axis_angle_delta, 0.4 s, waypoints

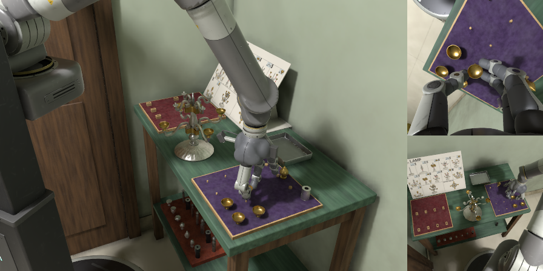R 255 -529 68, 0 0 -100, 100 -8 0, 23, tips 0 -25 176, 30 16 178, 0 22 178, -30 108 170. Base. Camera -516 -772 712, 77 38 -51, 44 -90 -1

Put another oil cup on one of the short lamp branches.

position: 0.9 1.4 5.9; rotation: 0.41 0.22 0.89 0.3; gripper: 0.8; thumb: 0.0 0.3 -0.1; index: 0.0 -0.1 0.0; middle: 0.0 -0.2 0.0; ring: 0.0 0.1 -0.1
base: 0.1 0.0 0.0
